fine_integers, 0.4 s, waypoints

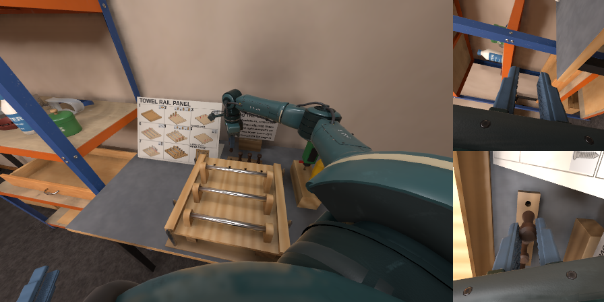R 546 -391 113, 0 -1 -100, 89 -46 0, 19. L 395 231 112, 97 -26 -2, -2 -1 -100, 24. Base. Head -35 40. Camera 99 -49 540, 63 -44 -64, -57 -82 0
54568,-39076,11296,26751,16361,-57,1929,39457,23132,11156,-10949,14053,-13962,2398,0,0,0,-6119,6983

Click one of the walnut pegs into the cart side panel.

52319,-34417,17663,26685,16394,-62,4,39447,23138,11208,-10881,14098,-13945,2398,-64,-6,-4,-6095,6983
